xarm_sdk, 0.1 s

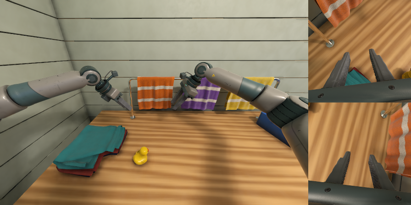R 736 -127 224, 25 45 -86, 95 5 30, 46. L 704 167 225, 44 -40 -81, -66 -75 2, 48. Base. Head 0 25. Camera 148 0 517, 90 0 -43, 0 -100 0
right.set_servo_cartesian([735.8, -127.3, 224.1, 160.5, -24.6, 101.4])
right.set_gripper_position(305)
left.set_servo_cartesian([704.4, 167.1, 224.7, 178.9, -36.2, -40.4])
left.set_gripper_position(318)
base.move(0.0, 0.0, 0.0)
head.move(-0.1, 25.0)

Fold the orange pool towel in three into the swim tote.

right.set_servo_cartesian([740.3, -144.1, 235.3, 160.0, -32.1, 94.1])
right.set_gripper_position(285)
left.set_servo_cartesian([723.0, 173.8, 236.9, 178.7, -41.4, -40.8])
left.set_gripper_position(298)
head.move(0.0, 25.1)
